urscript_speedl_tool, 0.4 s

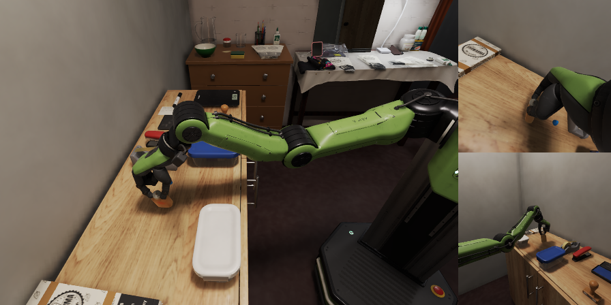R -194 442 379, -1 99 -11, -99 0 12, 9, tips 16 29 124, 15 61 125, 7 44 71, -10 40 62. Camera 1327, -2 64 77, 100 3 0

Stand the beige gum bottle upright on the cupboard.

speedl(in_tool([-0.006, 0.002, -0.001, -0.01, -0.49, -0.73]), a=5)
rq_move(255)
set_thumb([0.000, 0.000, 0.000])
set_index([0.000, 0.000, 0.000])
set_middle([0.000, 0.000, 0.000])
set_ring([0.000, 0.000, 0.000])
